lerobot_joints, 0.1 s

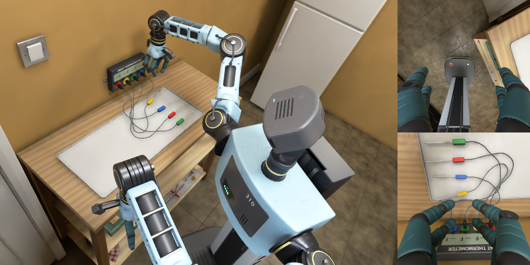R joints 47 135 -66 84 -59 86 106, 140 -684 216, -1 2 -100, 89 46 0, 28, tips 19 -22 131, 19 22 131, -19 23 131, -19 -22 131. L joints 101 5 -79 85 -80 103 -8, 407 -60 231, 0 0 -100, 0 -100 0, 112, tips 19 66 131, 19 -66 131, -19 -66 131, -19 66 131. Torso joints 694. Base. Camera 496 238 948, -40 -55 -74, -90 40 19
{"right_j1.pos": 46.6, "right_j2.pos": 135.4, "right_j3.pos": -66.2, "right_j4.pos": 83.6, "right_j5.pos": -59.3, "right_j6.pos": 85.7, "right_j7.pos": 105.5, "right_grip.pos": 25, "right_thumb_x.pos": 18.5, "right_thumb_y.pos": -22.2, "right_thumb_z.pos": 131.2, "right_index_x.pos": 18.6, "right_index_y.pos": 21.6, "right_index_z.pos": 131.0, "right_middle_x.pos": -18.6, "right_middle_y.pos": 22.6, "right_middle_z.pos": 130.9, "right_ring_x.pos": -18.6, "right_ring_y.pos": -22.1, "right_ring_z.pos": 131.1, "left_j1.pos": 100.7, "left_j2.pos": 4.8, "left_j3.pos": -78.6, "left_j4.pos": 85.0, "left_j5.pos": -80.2, "left_j6.pos": 103.0, "left_j7.pos": -7.6, "left_grip.pos": 100, "left_thumb_x.pos": 18.6, "left_thumb_y.pos": 66.1, "left_thumb_z.pos": 131.0, "left_index_x.pos": 18.6, "left_index_y.pos": -66.1, "left_index_z.pos": 131.0, "left_middle_x.pos": -18.6, "left_middle_y.pos": -66.1, "left_middle_z.pos": 131.0, "left_ring_x.pos": -18.6, "left_ring_y.pos": 66.1, "left_ring_z.pos": 131.0, "t1.pos": 694.1, "forward.pos": 0.0, "left.pos": 0.0, "turn_left.pos": 0.0}

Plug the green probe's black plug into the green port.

{"right_j1.pos": 46.9, "right_j2.pos": 134.9, "right_j3.pos": -66.8, "right_j4.pos": 83.4, "right_j5.pos": -59.7, "right_j6.pos": 84.3, "right_j7.pos": 105.5, "right_grip.pos": 25, "right_thumb_x.pos": 18.5, "right_thumb_y.pos": -22.1, "right_thumb_z.pos": 130.9, "right_index_x.pos": 18.6, "right_index_y.pos": 22.2, "right_index_z.pos": 130.9, "right_middle_x.pos": -18.6, "right_middle_y.pos": 22.2, "right_middle_z.pos": 130.8, "right_ring_x.pos": -18.6, "right_ring_y.pos": -22.9, "right_ring_z.pos": 130.9, "left_j1.pos": 100.7, "left_j2.pos": 4.9, "left_j3.pos": -78.5, "left_j4.pos": 85.2, "left_j5.pos": -80.2, "left_j6.pos": 103.0, "left_j7.pos": -7.5, "left_grip.pos": 100, "left_thumb_x.pos": 18.6, "left_thumb_y.pos": 66.1, "left_thumb_z.pos": 131.0, "left_index_x.pos": 18.6, "left_index_y.pos": -66.1, "left_index_z.pos": 131.0, "left_middle_x.pos": -18.6, "left_middle_y.pos": -66.1, "left_middle_z.pos": 131.0, "left_ring_x.pos": -18.6, "left_ring_y.pos": 66.2, "left_ring_z.pos": 131.0, "t1.pos": 694.1, "forward.pos": 0.1, "left.pos": -0.1, "turn_left.pos": 0.0}
